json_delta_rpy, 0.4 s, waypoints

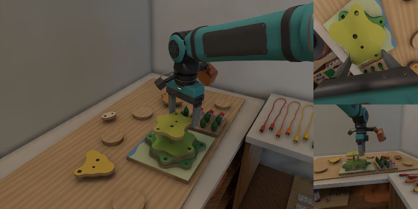R 707 -44 76, 0 1 -100, 99 13 0, 85. Camera 184 407 503, 73 -49 -49, -56 -83 -1

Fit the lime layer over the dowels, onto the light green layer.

{"arm": {"position": {"x": -0.4, "y": 0.6, "z": -17.5}, "rotation": {"roll": -0.5, "pitch": -0.1, "yaw": 0.5}, "grip": 0.69}}
